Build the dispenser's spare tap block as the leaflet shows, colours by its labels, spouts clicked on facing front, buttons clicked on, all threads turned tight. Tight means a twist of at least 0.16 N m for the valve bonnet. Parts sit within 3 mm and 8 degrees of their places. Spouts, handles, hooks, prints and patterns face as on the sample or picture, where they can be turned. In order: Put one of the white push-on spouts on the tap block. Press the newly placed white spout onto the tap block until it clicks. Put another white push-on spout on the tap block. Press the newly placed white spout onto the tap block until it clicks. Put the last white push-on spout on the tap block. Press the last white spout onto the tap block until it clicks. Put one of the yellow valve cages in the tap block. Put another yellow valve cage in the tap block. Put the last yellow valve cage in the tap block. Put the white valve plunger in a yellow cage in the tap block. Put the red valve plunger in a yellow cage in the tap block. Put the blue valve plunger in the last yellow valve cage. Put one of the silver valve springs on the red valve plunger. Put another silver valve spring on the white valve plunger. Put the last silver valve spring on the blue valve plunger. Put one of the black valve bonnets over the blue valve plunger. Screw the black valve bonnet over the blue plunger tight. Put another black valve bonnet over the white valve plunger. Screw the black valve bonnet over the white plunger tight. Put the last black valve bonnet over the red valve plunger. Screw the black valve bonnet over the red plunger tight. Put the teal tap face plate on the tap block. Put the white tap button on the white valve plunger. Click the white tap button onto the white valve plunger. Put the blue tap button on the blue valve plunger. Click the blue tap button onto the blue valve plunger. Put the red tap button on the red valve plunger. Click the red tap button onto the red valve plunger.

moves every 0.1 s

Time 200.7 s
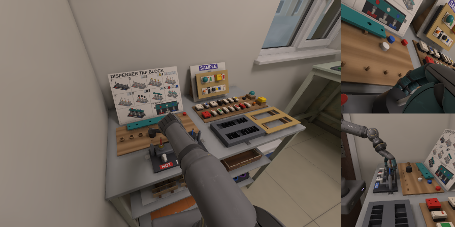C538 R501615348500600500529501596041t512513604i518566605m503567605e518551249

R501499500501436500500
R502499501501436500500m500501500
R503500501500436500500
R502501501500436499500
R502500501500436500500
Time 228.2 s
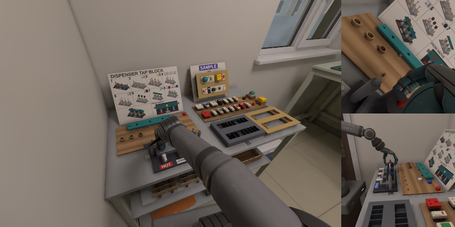C538 R482614341500600499459501591044t513511605i518567605m503568606e530550250

R502500501500438500500i500501500
R502500502500437500500
R501500502501440501500
R501500502501457501500
R501499501501477501500
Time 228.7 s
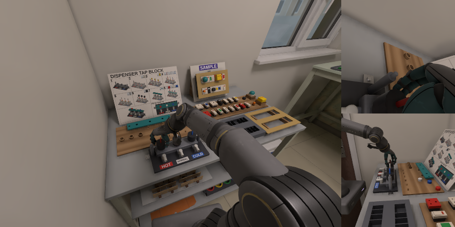C538 R483614341500600500405500530044t513511605i518568605m503568606e531549263

hold
R501500500500498500500
hold
hold
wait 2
R501499501500502500500t500503500i500497500m500497500
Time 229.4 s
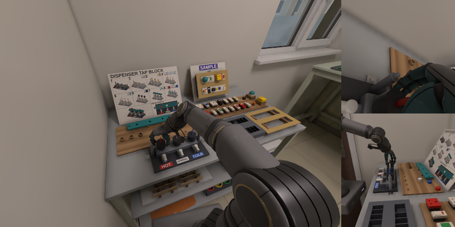C538 R483614341500600500403500523044t513511605i518568605m503568606e531549265

R500499501500504500500t500505500i500495500m500494500
R500500501500508500500t500505500i500495500
R500500500500513500500t500499500i500495500m500494500
R500500500500530500500t500501500i500499500m500499500
R500500500500548500500t501507499i500497499m500498499
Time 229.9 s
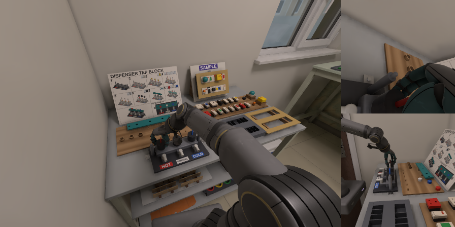C538 R483614341500600500407500537038t512512605i518563605m503563606e533549262

R501500501500561500500t501513498i499495499m500497498
R500499501501565500500t502515497i499492498m500494498
R500499502501565500500t502512498
R500499502501564500500
R500499502501565500500t501511498
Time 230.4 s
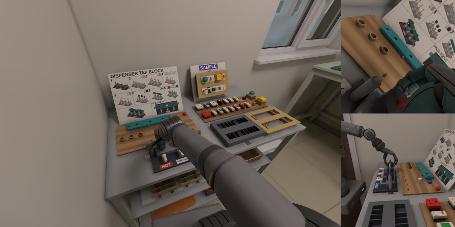C538 R483614341501600499471501596035t513515604i518563605m503564605e528550249

R501499501501567500500
R501500501501570500500i500491499
R501500501501571500500
R501499501501557500500
R501498501501535500500
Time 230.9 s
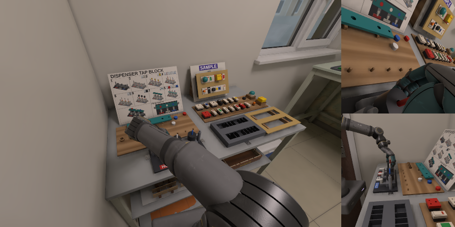C538 R483614341500600500561500579035t513515604i518563605m503564605e520549262

hold
hold
hold
R500499500500501500500i499492498
R500499500500502500500t500505499i500496499m500497499
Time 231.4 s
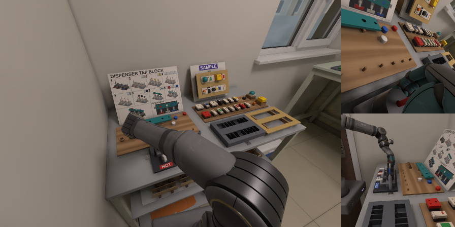C538 R483614341501600501571499570035t513515604i518563605m503564605e521549267

R500499500500501500500t500499500i500501500m500501500
R500499499499483500500
R500500499499463500500t500499500i500501500m500501500
R501499499499446500500t500498500i500502500m500502500
R501499500500440501500t500497500i500502500m500503500
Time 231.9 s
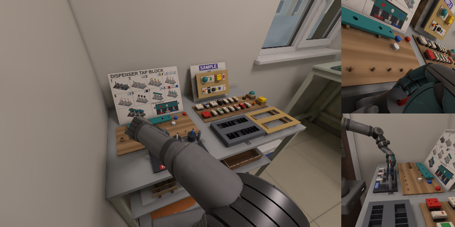C538 R483614341501600499546500589040t512513604i518566605m503566605e519549256

R501498500500438501500
R501499501501437501500i500501500m500501500
R501499501501437500500
R502500501501437500500
R502500501500438499500m501500500
